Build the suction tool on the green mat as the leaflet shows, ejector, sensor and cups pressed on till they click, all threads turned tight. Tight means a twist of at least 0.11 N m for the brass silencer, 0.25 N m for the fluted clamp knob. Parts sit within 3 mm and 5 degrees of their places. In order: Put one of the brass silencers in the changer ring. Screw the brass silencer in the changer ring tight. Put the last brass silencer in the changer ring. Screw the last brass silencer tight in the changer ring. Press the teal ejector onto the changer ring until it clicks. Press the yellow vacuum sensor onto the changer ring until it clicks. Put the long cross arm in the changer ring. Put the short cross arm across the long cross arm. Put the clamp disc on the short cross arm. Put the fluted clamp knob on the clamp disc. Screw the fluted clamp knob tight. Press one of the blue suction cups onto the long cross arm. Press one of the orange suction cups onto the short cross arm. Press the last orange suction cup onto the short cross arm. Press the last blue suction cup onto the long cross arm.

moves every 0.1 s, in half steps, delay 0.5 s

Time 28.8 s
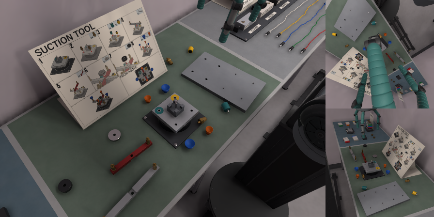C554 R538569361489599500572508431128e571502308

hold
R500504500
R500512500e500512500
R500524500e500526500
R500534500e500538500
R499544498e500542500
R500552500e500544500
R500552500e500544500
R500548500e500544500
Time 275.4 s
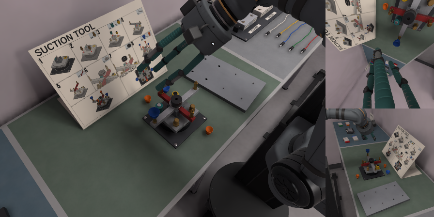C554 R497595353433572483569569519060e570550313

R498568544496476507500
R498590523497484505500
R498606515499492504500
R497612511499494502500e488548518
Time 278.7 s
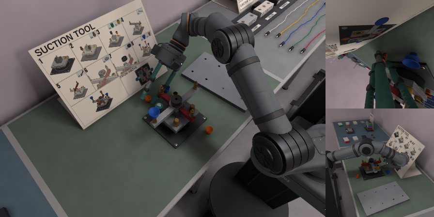C554 R489657377449565444544576549036e549590367

hold
hold
hold
hold
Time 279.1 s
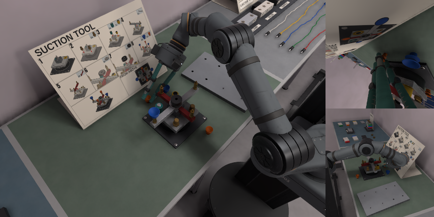C554 R489657377449565444544576549024e549590367

hold
hold
hold
hold
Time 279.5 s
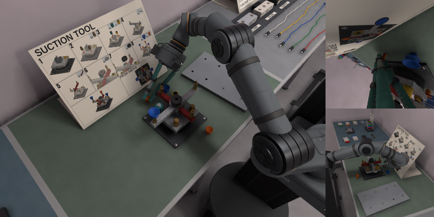C554 R489657377449565444544576549018e549590367

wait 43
R500492500
R500480500
R502460499
R502440499
R502420499500502500500
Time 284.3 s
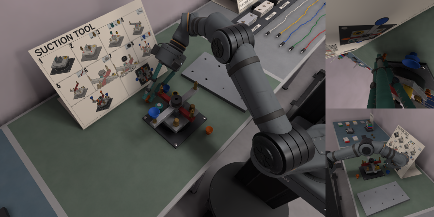C554 R489657377449565444544576549018e549590367

R503408497
R505402495500502500500
R509404495500504500500
R520418488498510499500
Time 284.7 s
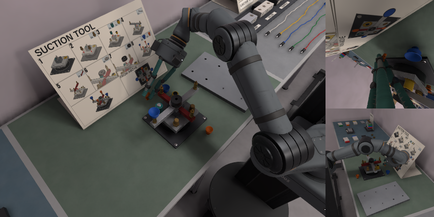C554 R489646377448566445544575549018e549585366

R532436481498518501500
R540464472498524501500
R546488470498524501500
R537508477498518499500
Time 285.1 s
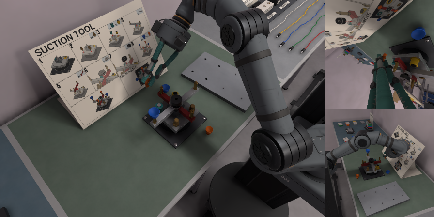C554 R491628376447566447546575548018e552575361

R525518487499512498500e522494467
R511520495e510504483
R503514497
R500508500
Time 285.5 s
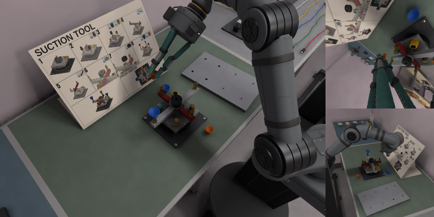C554 R500620370437565457553576538018e561565348

hold
hold
hold
hold
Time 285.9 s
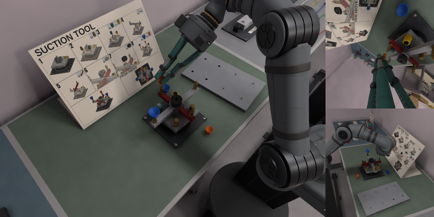C554 R502623369436565459554576536018e564565344

hold
hold
hold
hold
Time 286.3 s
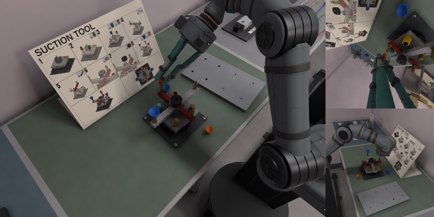C554 R502623369436565459554576536023e564565344

hold
hold
hold
hold
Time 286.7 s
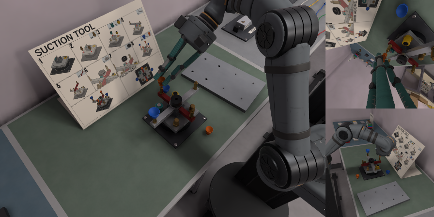C554 R502623369436565459554576536026e564565344

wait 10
R500502500
R500504500
R500508500
R500510500
R500510500
R500510500
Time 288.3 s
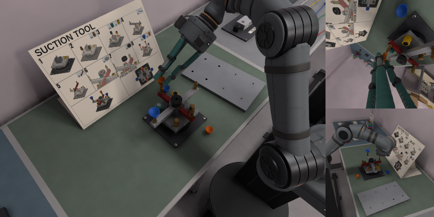C554 R502623369436565459554576536027e564565344

R500512500
R499512498500500500500
hold
hold
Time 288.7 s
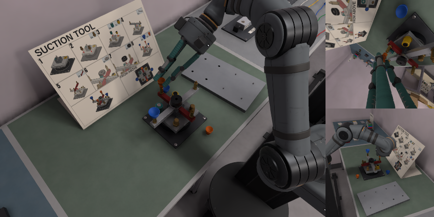C554 R502625369436565459554576536027e564565344

hold
hold
hold
hold
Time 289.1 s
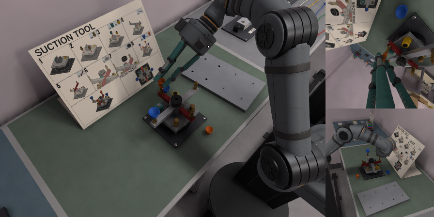C554 R502625369435564459553576536027e564566344

hold
hold
R500512500500500500500
R499514498499500502500
R499516498499500504500
R498518499501500502500
R498518499500500500500
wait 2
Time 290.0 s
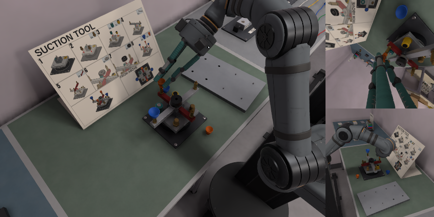C554 R502625369435564459553577536027e565566344

hold
hold
hold
R498508499
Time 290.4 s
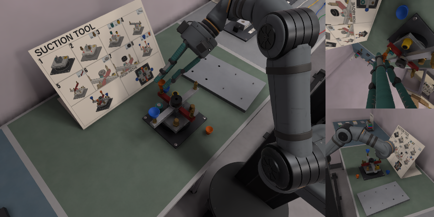C554 R502626369433561459550579535027e565566345

R498506501
R500502500
R500498500
hold
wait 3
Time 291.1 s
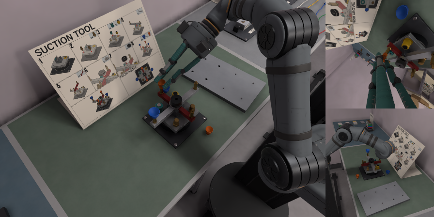C554 R502626369433562459551579535027e565566345

hold
hold
R500500500501500502510
hold
R500500500500500500500
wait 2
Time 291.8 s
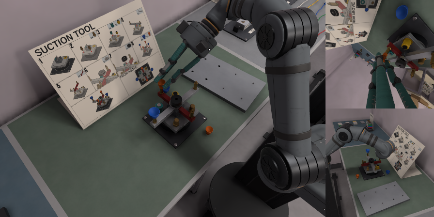C554 R502626369433562459551578536027e565566344

hold
R502494501
R505486503
R515478500
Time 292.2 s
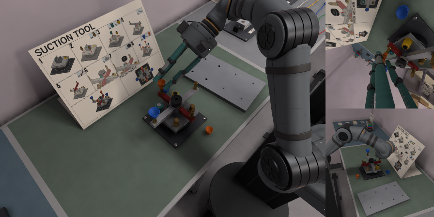C554 R502626369433562459551578536037e565566344

R525480493
R541494484501498498500
R555508474501498496523
R571528465501498496500
R578540459501496496500
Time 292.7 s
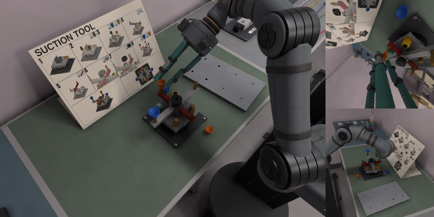C554 R504624369433562459551578536037e566565344

R581546456500494494500
R581548456502494493500
R583548456502496493500
R583548456500496494500e526486490
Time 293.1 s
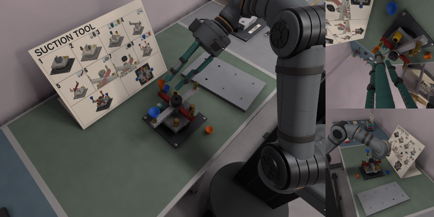C554 R517626363434564460552577537046e571562339

R575548458500494494500e518484503
R563548465500494494500e513486509
R546544472500496494500e510494514
R528538480e506498515
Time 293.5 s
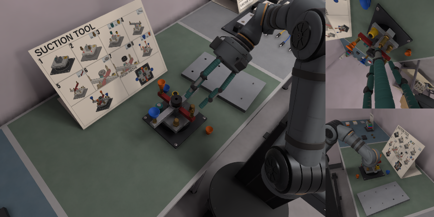C554 R533635355437567460554575539060e579559333

R511530488499498496500e502502514
R501520496
R499510498
hold
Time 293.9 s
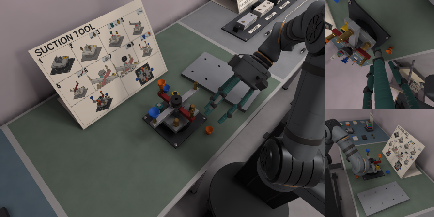C554 R546645348440569459555573541060e583557334

hold
hold
hold
R497504497500500500483
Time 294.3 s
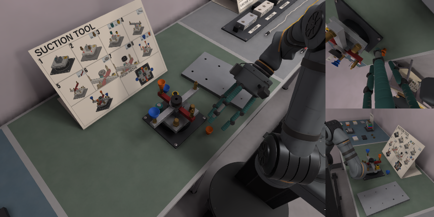C554 R548650346441569458556572541060e583557337

R492510494
R487520491502500499500
R485524490
R486524487
R488522489
R492516494
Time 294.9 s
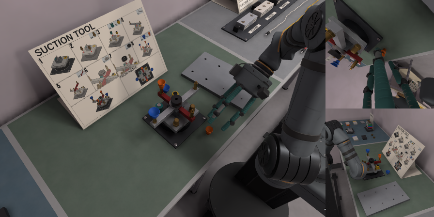C554 R547651346442569458556572541056e583558337

R495510497
R498504499
hold
hold
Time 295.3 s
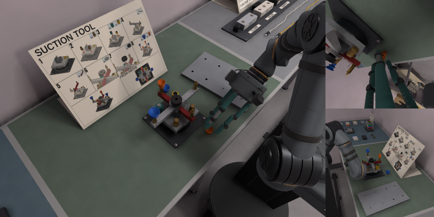C554 R544656343442570458556572542043e582559338

R500500500500500500460
R500500500500500500460
R500500500500500500460
R500500500500500500461
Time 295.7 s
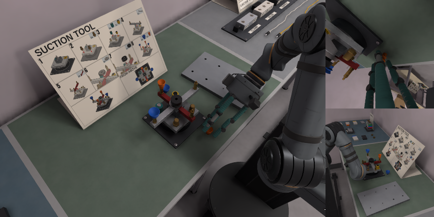C554 R543657343442570458556572542043e582560338

hold
hold
hold
hold
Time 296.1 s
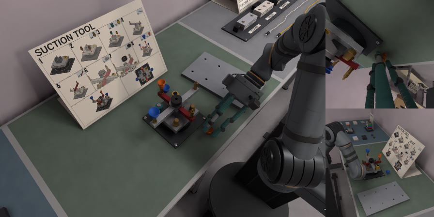C554 R543657343442570458556572542031e582560338

hold
hold
hold
hold
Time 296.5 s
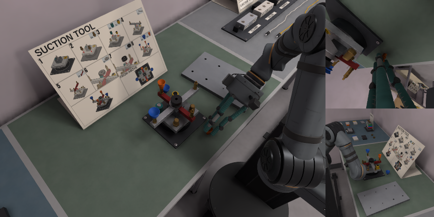C554 R543657343442570458556572542022e582560338

hold
hold
hold
hold
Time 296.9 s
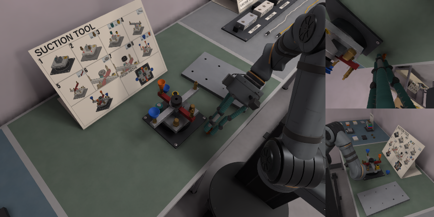C554 R543657343442570458556572542018e582560338

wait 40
R500492500
R498480501
R490462501500506500500
R482444503500510500500
R470426504500518500500
R460414505500524500500
R454410505498526501500
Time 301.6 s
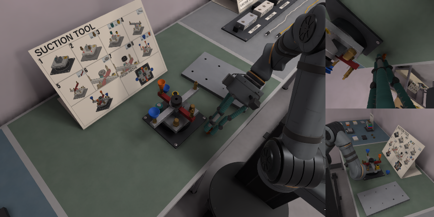C554 R543655343442570459556572542018e582559337

R452410505499526502500
R454422507499526504500
R462438505499522504500
R472464504499516502500
